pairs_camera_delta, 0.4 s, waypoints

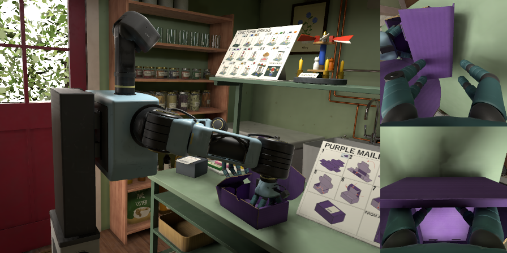R 265 317 1091, -5 98 19, -86 6 -50, 44, tips 18 -31 131, 19 30 131, -19 31 131, -19 -31 131. L 194 198 1266, 31 91 -29, -40 40 83, 62, tips 19 38 131, 19 -41 131, -19 -42 131, -19 38 131. Base. Camera 518, 4 -98 -18

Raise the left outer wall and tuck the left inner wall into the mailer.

R: position x=+0 y=+8 z=+1 rotation rx=-0.1 ry=+0.3 rz=-0.1 grip=+4 thumb thumb_x=-1 thumb_y=+0 thumb_z=+0 index index_x=+0 index_y=+4 index_z=+1 middle middle_x=+0 middle_y=-3 middle_z=+0 ring ring_x=+0 ring_y=+1 ring_z=+0 | L: position x=+25 y=+29 z=-38 rotation rx=+8.8 ry=-0.4 rz=-1.1 grip=+1 thumb thumb_x=+0 thumb_y=+0 thumb_z=+0 index index_x=+0 index_y=-1 index_z=+1 middle middle_x=+0 middle_y=+4 middle_z=+0 ring ring_x=+0 ring_y=+0 ring_z=+0 | base forward=+0 left=+0 turn_left=+0.0
